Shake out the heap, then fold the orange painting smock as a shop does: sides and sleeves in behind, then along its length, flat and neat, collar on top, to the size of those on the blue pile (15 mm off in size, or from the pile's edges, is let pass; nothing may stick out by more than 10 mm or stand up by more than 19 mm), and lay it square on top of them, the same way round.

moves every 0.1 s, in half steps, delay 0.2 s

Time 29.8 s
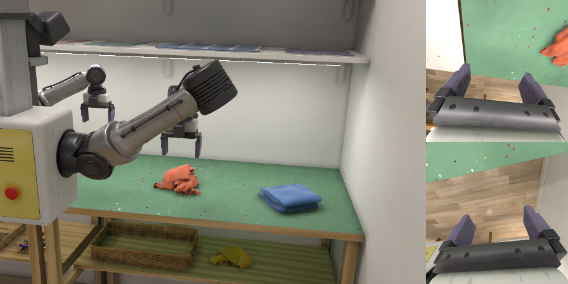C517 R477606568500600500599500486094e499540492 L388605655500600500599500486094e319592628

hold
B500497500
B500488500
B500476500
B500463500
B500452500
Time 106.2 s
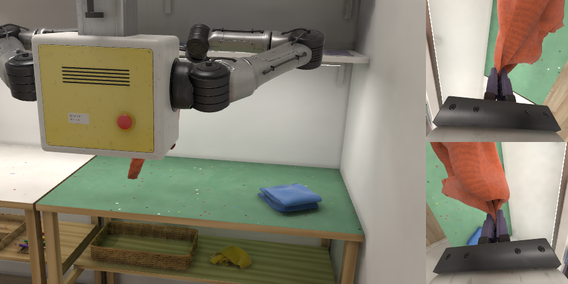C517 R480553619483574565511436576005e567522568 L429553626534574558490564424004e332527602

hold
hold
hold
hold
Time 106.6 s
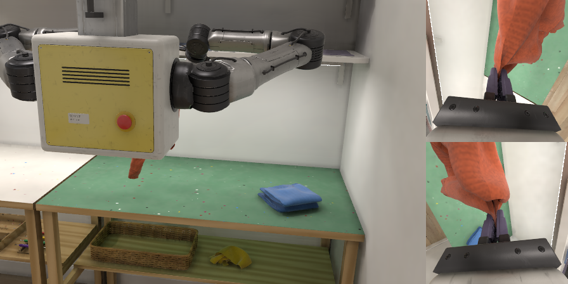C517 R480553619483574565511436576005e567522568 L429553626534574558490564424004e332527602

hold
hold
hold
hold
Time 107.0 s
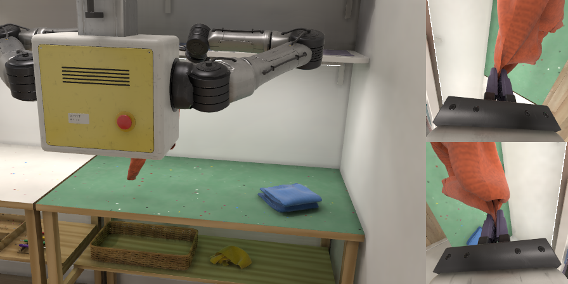C517 R480553619483574565511436576005e567522568 L429553626534574558490564424004e332527602

hold
hold
hold
hold
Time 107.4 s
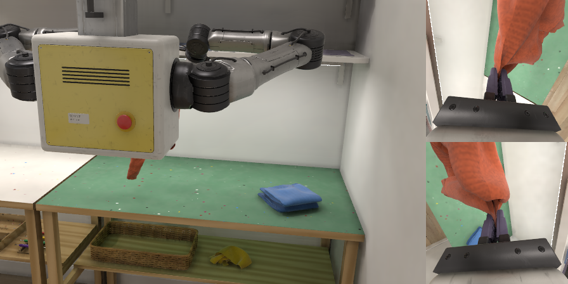C517 R480553619483574565511436576005e567522568 L429553626534574558490564424004e332527602

hold
hold
hold
hold
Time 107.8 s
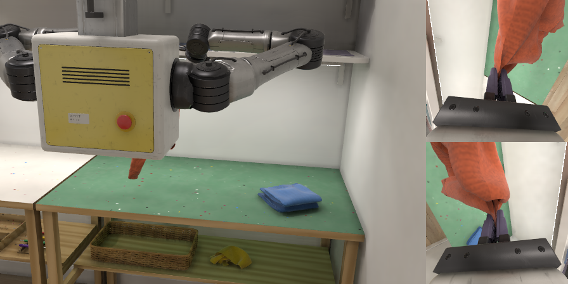C517 R480553619483574565511436576005e567522568 L429553626534574558490564424004e332527602

hold
hold
hold
hold
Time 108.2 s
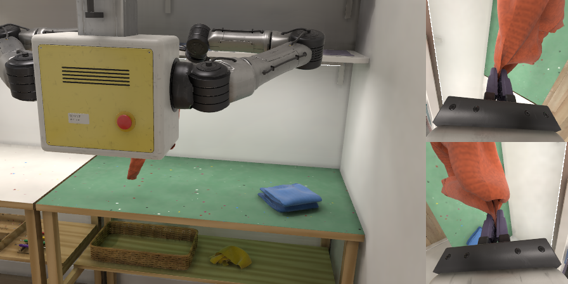C517 R480553619483574565511436576005e567522568 L429553626534574558490564424004e332527602

R503508501 L493508504
R507518503 L485518507
R508524505 L481524507
R508524505 L481524507
R508524505 L482524509
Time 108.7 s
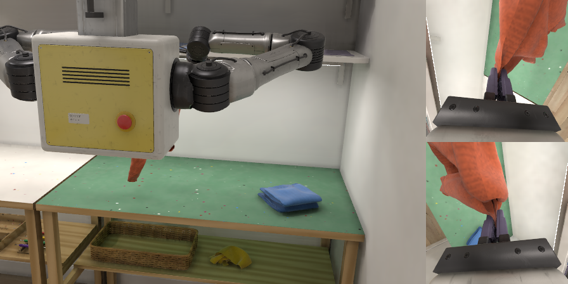C517 R481555619483574565511436576005e568523568 L427555627534574558490564424004e331529602

R509522504 L482524509
R510522505 L482522509
R508520505 L484520508
R504514502 L489512505
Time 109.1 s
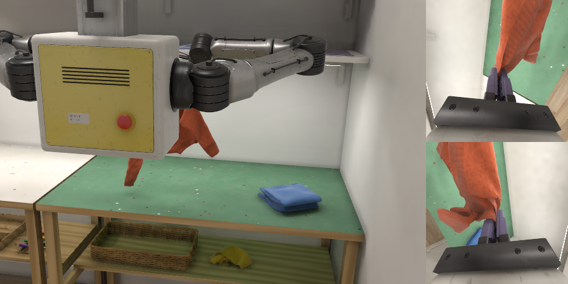C517 R483561621483574565511436576005e570528567 L423561629534574558490564424004e326533599

L497504502
hold
hold
hold
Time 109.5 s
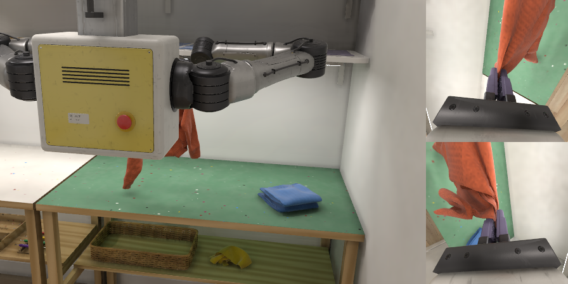C517 R484563621483574565511436576005e570529567 L422563629534574558490564424004e325534598

hold
hold
hold
hold
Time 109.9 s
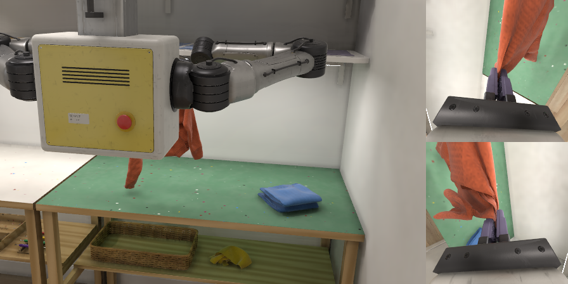C517 R484563621483574565511436576005e570529567 L422563629534574558490564424004e325534598

hold
hold
hold
hold
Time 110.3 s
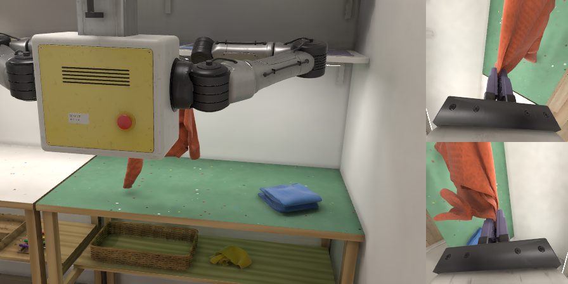C517 R484563621483574565511436576005e570529567 L422563629534574558490564424004e325534598

hold
hold
hold
hold
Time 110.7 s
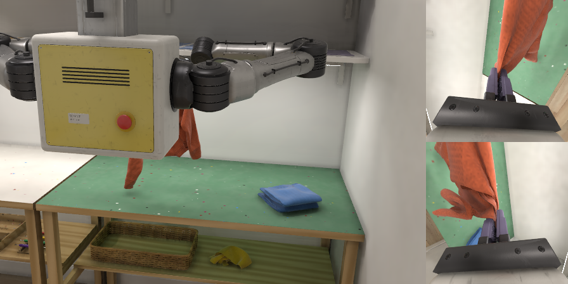C517 R484563621483574565511436576005e570529567 L422563629534574558490564424004e325534598

hold
hold
hold
hold
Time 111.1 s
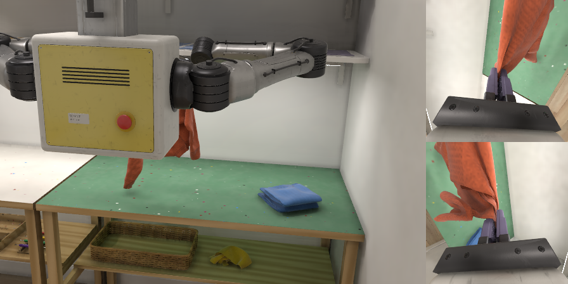C517 R484563621483574565511436576005e570529567 L422563629534574558490564424004e325534598

R496450498e495462496 L501452495
R493410492 L504410491
R494426494 L505426492
R498496504 L504496502e503490501
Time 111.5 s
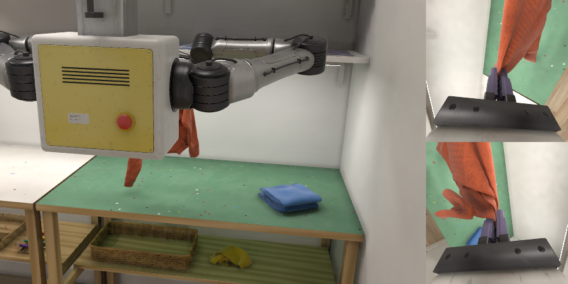C517 R483556620483574565511436576005e570526567 L422556629534574558490565424004e325533598

R505618535 L505618535e503560510
R509710560 L507710561e506616517
R507670543 L507672543
R502550508 L501550506
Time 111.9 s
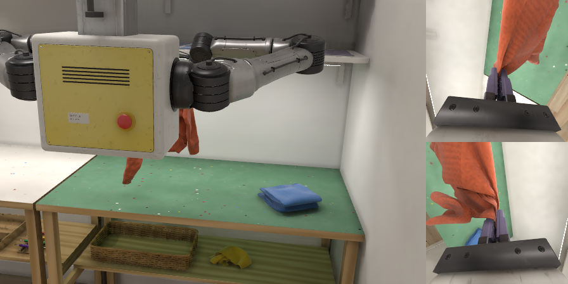C517 R483573627483574565511436576005e568534570 L424573635534574558490564424004e327539600

R497386472 L496386470
R492288444e504376472 L490288445e492380484
R494332452e499396475 L493332453
R498456485 L498456485
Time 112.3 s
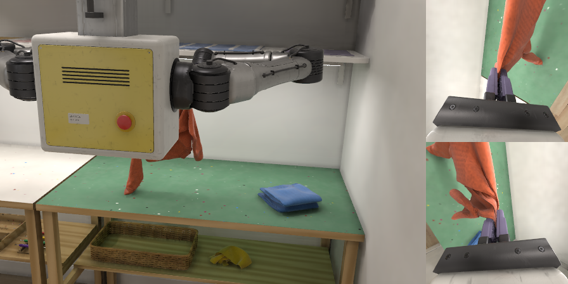C517 R483565624483574565511435576005e569534569 L423565632535573558490565424004e326539600

R504614530 L505614532
R509710560 L509710560
R505670544e495598522 L507670543e510592513
R502562511 L502560511
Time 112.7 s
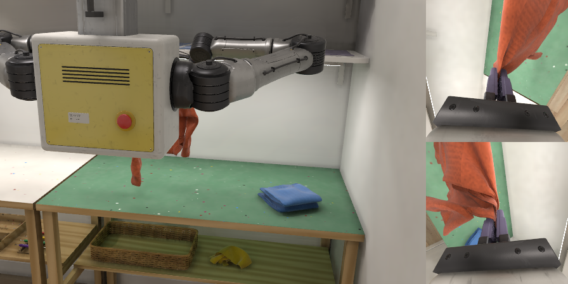C517 R483573627483574565511436576005e568534570 L424573635534574558489564424004e327540600

R498454485 L498454485
R496408467 L495408468
R497428472 L497426472
R500472488
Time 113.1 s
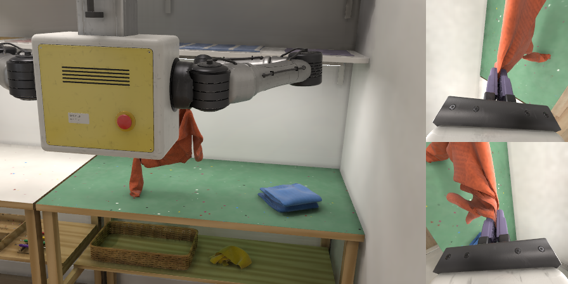C517 R483574626483574565511435576005e568536570 L424574634534574558490565424004e327542600

L499498498
hold
hold
hold
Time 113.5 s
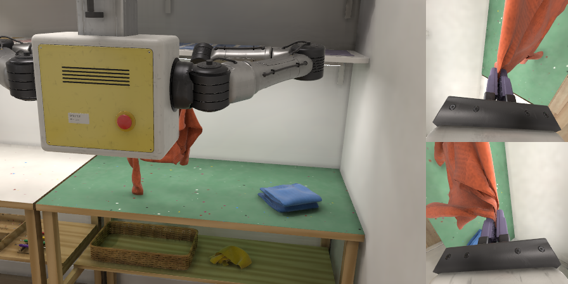C517 R483568623483574565511436576005e569531569 L423568632534574558490564424004e326537599

hold
hold
hold
hold
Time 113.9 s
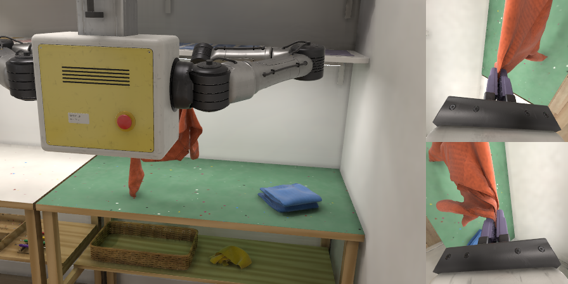C517 R483568624483574565511436576005e569531569 L423568632534574558490564424004e326537599

hold
hold
hold
hold
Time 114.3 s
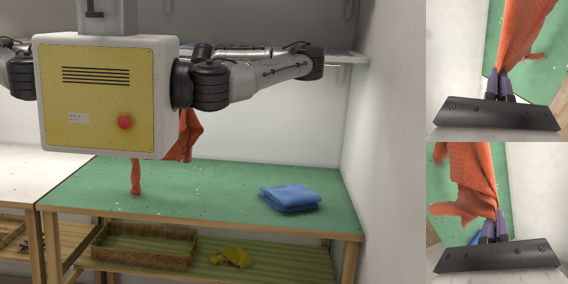C517 R483568624483574565511436576005e569531569 L423568632534574558490564424004e326537599

hold
hold
hold
hold
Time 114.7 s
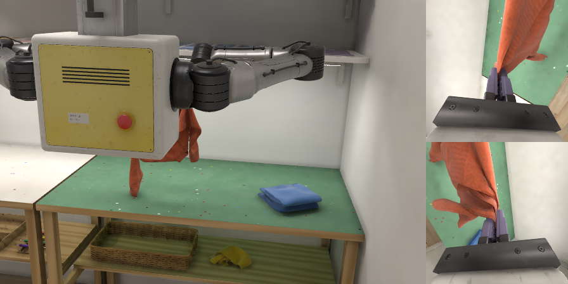C517 R483568624483574565511436576005e569531569 L423568632534574558490564424004e326537599

hold
hold
hold
hold
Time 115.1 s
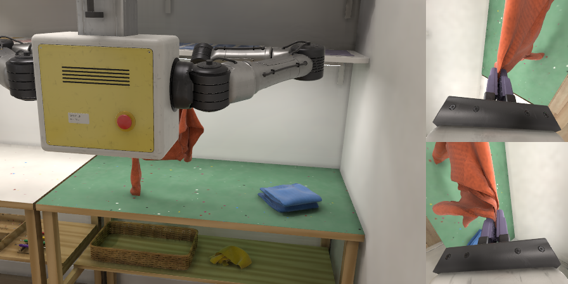C517 R483568624483574565511436576005e569531569 L423568632534574558490564424004e326537599

hold
hold
hold
hold
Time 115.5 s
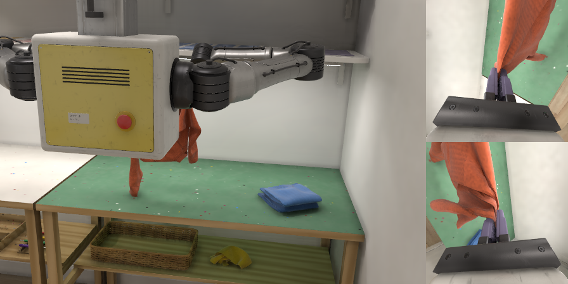C517 R483568624483574565511436576005e569531569 L423568632534574558490564424004e326537599

hold
hold
hold
hold
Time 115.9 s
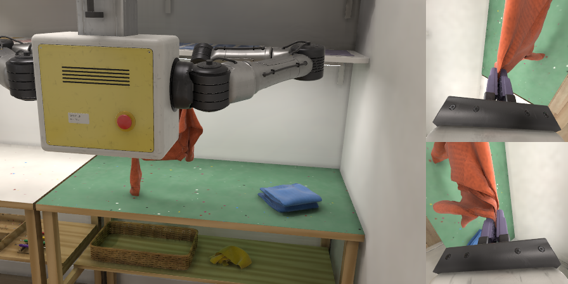C517 R483568624483574565511436576005e569531569 L423568632534574558490564424004e326537599

hold
hold
hold
hold
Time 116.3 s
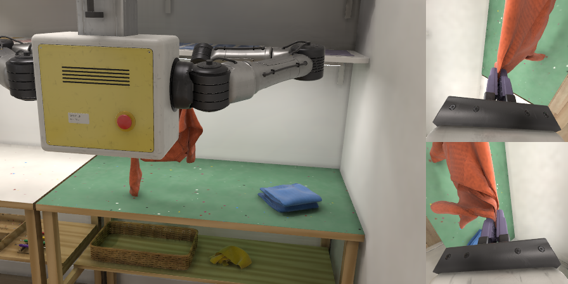C517 R483568624483574565511436576005e569531569 L423568632534574558490564424004e326537599

hold
hold
hold
hold
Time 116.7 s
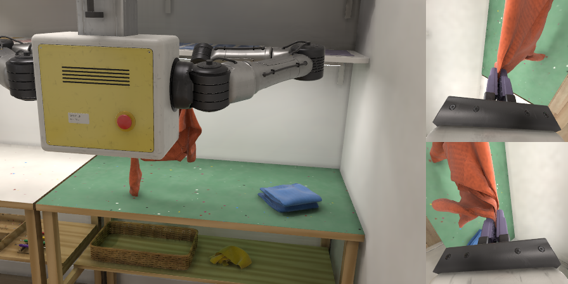C517 R483568624483574565511436576005e569531569 L423568632534574558490564424004e326537599

hold
hold
hold
hold
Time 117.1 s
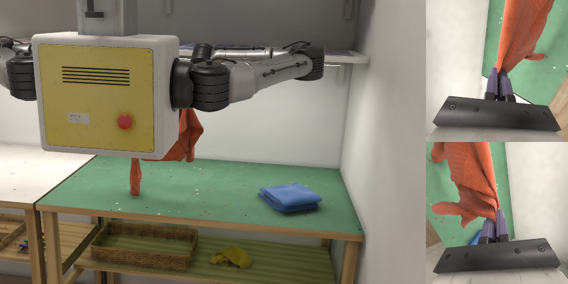C517 R483568624483574565511436576005e569531569 L423568632534574558490564424004e326537599

hold
hold
hold
hold
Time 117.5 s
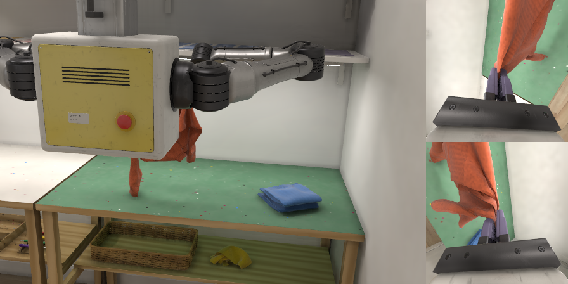C517 R483568624483574565511436576005e569531569 L423568632534574558490564424004e326537599

hold
hold
hold
hold
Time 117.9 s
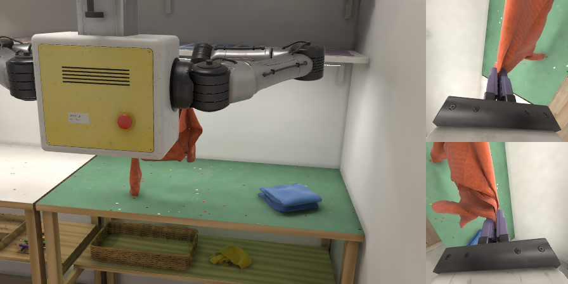C517 R483568624483574565511436576005e569531569 L423568632534574558490564424004e326537599

hold
hold
hold
hold
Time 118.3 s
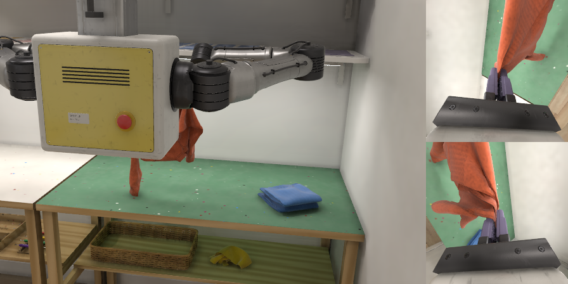C517 R483568624483574565511436576005e569531569 L423568632534574558490564424004e326537599

hold
R503500547508500498500e490498511 L503500547507500500500
R507502592515500498500 L508500594515500498500
R509502611518500499500 L509502611520500498500
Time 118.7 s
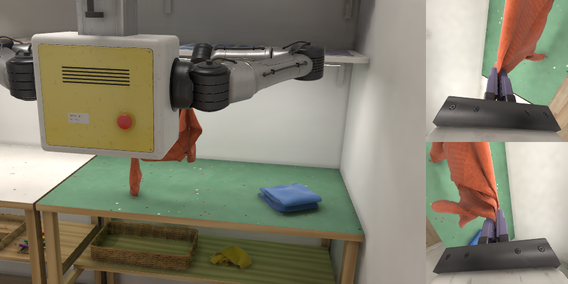C517 R483568624483574565511435576005e569531569 L423568632534574558490565425004e326537599

R508504603520500498500 L506504602521500496500e516510511
R507504592520500498500e480516524 L506506590520500498500e517512508
R506506583520500498500e478512522 L506504583520500498500e517516513
R506506571 L506506571513500499500
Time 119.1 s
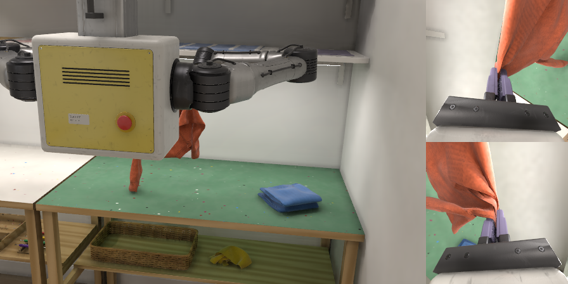C517 R485569646484565574509426566005e565534573 L425569654535565567491574433004e329539602

R505512555 L504512556
R502508538 L501510539
R503512524 L501512525
R501522509 L501522509
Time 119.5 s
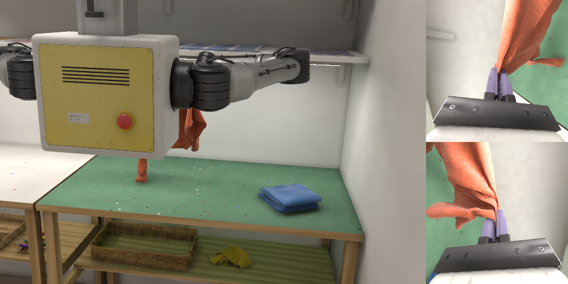C517 R486570660485560579509422562005e561536578 L426570668536560572491579439004e333542604

R500536500 L500536500
R500552496 L498552497
R499566494 L498566492
R498578489 L498578489
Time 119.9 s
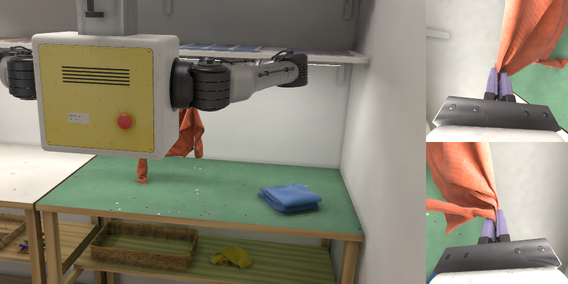C517 R486576662485560579509421561005e560539579 L426576670536560572491579439004e334545605

R497584488 L498582489
R499582487e498544497 L498580489e502540496
R499574487502500499500 L499574487
R498566485 L497568483
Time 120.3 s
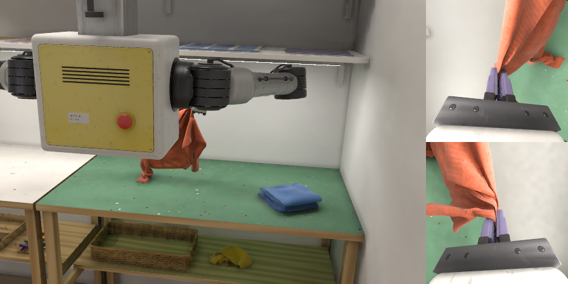C517 R486595659485560579509422561005e559551578 L425595668536560572491579439004e334556604

R498562480 L498562480
R497558476 L495558477
R497556472 L497556472
R497556464 L495556465
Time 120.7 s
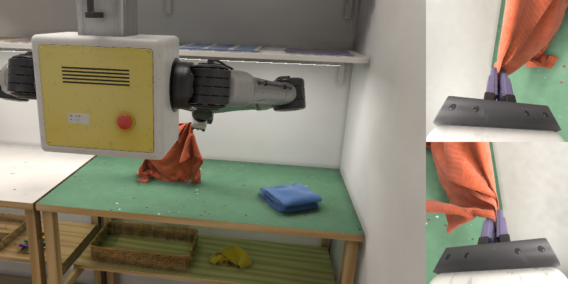C517 R485607656485559579508421561005e559558578 L425607665536560572491579439004e334562602

R495556461e503532486 L495556461
R496554458 L492554456
R494552455 L493552453
R493554446 L492552449
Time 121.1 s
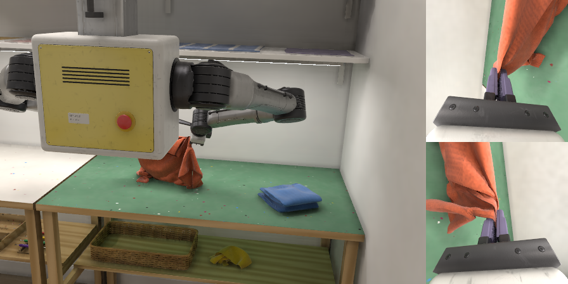C517 R484620648485559579508421561005e560568574 L424620656536560572491579439004e332572598

R494552443 L492552444e488532477
R494550440 L491550440e487530475
R492548437 L491548435e488534472
R490546434 L490548434e486534469
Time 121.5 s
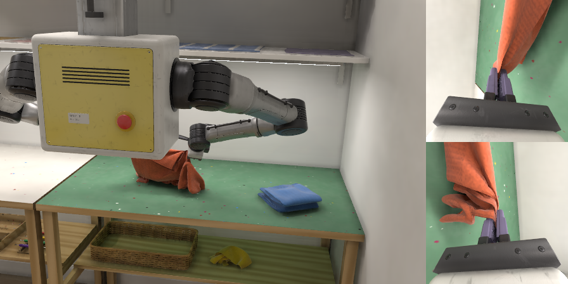C517 R483630637485559579508421561005e560574570 L422630646536560572491579439004e330577594

R490546429 L488548430e486534466
R490544426 L489544427e486534466
R491542428 L490540429e488532468
R494526455 L494526455
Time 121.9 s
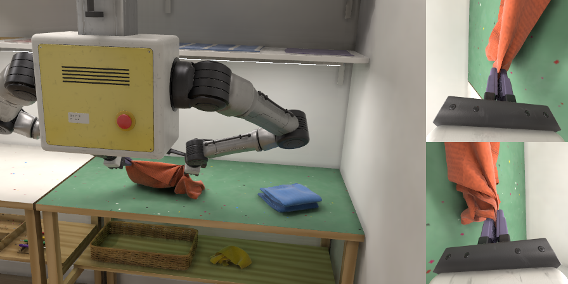C517 R480641621485559579508421561005e561585563 L420641629536560572491579439004e327586586

hold
hold
L502498503
hold
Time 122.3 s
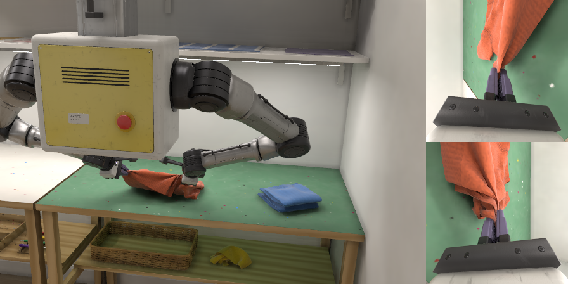C517 R480644615485559579508421561005e561588561 L419644624536560572491579439004e326589583

hold
R502500499
hold
hold
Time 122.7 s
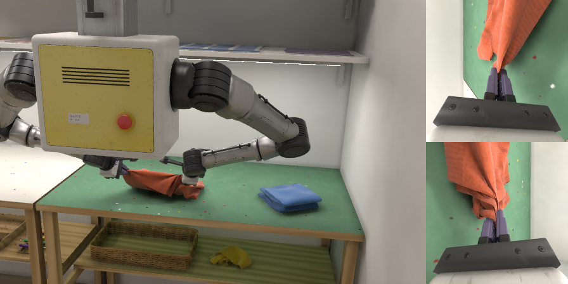C517 R480644615485559579508421561005e561588561 L419644624536560572491579439004e326589583

hold
hold
hold
hold
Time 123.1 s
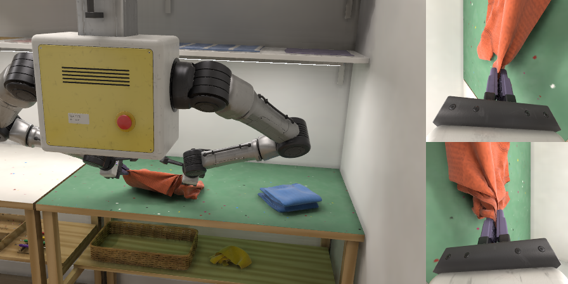C517 R480644615485559579508421561005e561588560 L419644624536560572491579439004e326589583

hold
hold
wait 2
R501520506494500501500 L499520505496500500500
R505538511487500501500 L500538512488500500500
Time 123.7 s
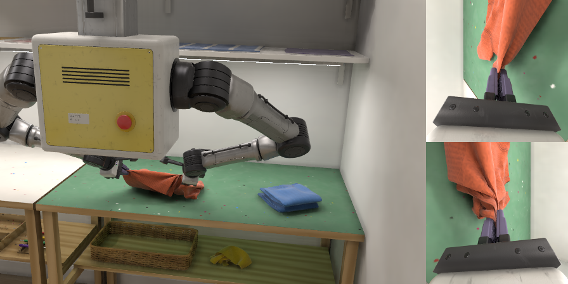C517 R480644615485559579508421561005e561588560 L419644624536560572491579439004e326589583

R505544516485500502500 L500544516485500502500
R504540519485500502500e489496516 L501538518483500503500
R504534519483500503500 L501532521483500503500
R504524521483500503500 L501526521485500502500
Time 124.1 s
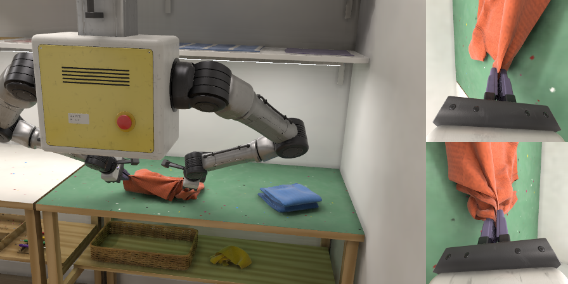C517 R481651618484566574509427567005e560588561 L419651626535566567491573433004e328590584

R506516522484500500500 L502518522485502502500
R505512523484500500500 L500512523483502503500
R505508527485500502500 L500508528483500503500
R506508529483500503500 L503508531485500502500
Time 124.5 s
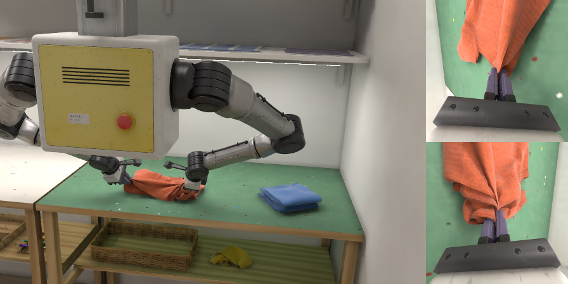C517 R482657623483575564511437577005e557586566 L420657631534575557489564424004e332587589

R507508531482500501500 L504508530485500502500e520474530
R508508533484500500500 L503506531483500503500
R506504536485500502500 L503504536483500503500
R508504537483500503500 L502504538483500503500
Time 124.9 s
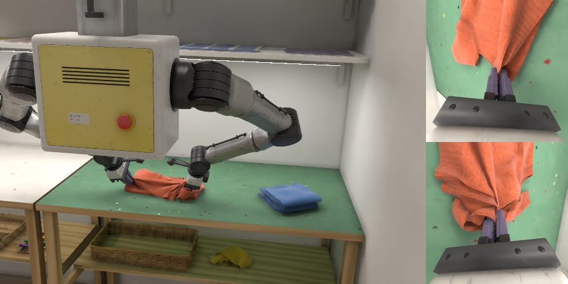C517 R483658628482581556511445583005e556582570 L420658637533580550488556418004e335584593

R508502537482500501500 L503504540482500501500
R507500538485500502500 L502500538485500502500
R504498526491500501500 L500498523491500501500
hold
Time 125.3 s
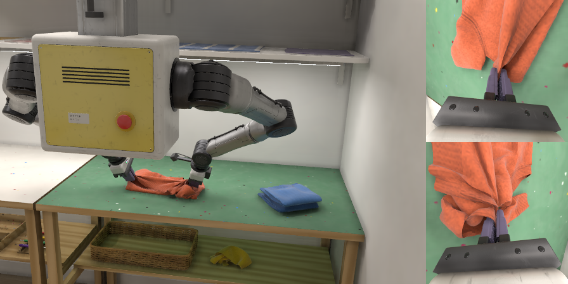C517 R484659636480586546512455589005e552577576 L421659645532586539488545412004e340579600

L501502497498500501500
hold
hold
L498500501
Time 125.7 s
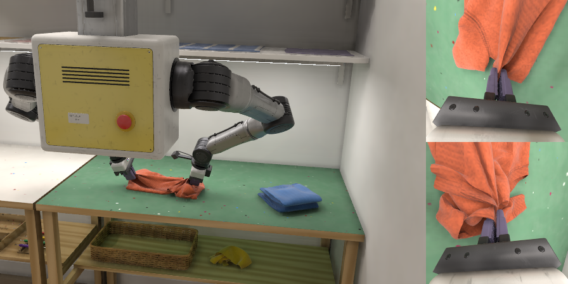C517 R484659638480588544512458590005e550575579 L421659647531587537487543410004e343577602

hold
L497500499
L497500499
hold
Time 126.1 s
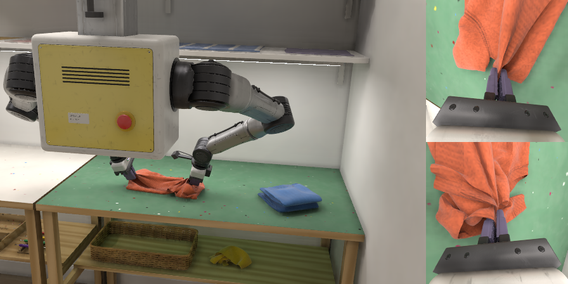C517 R484659638480588544512458590005e551575579 L421659647531587537487543410004e343577602

hold
hold
R501500502500500500522
hold
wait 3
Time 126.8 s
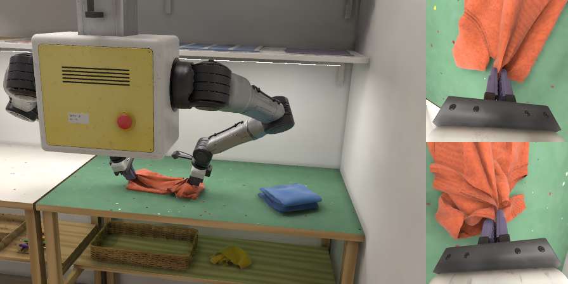C517 R484659638480587544512458590009e551575579 L421659647531587537487543410004e342577602

hold
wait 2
R501498497
R501492495500500500503
R504484491500500500505
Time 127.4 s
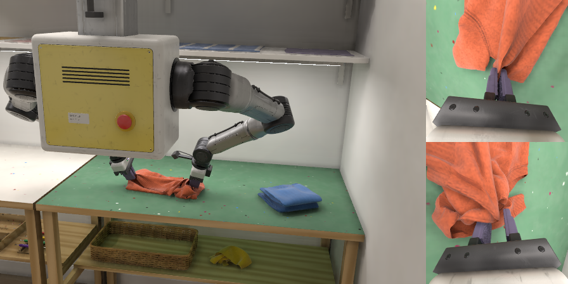C517 R484659638480588544512458590027e551575579 L421659647531587537487543410004e342577602

R506474487e515480498
R508464483500500500508
R511454479
R506460471498504497503
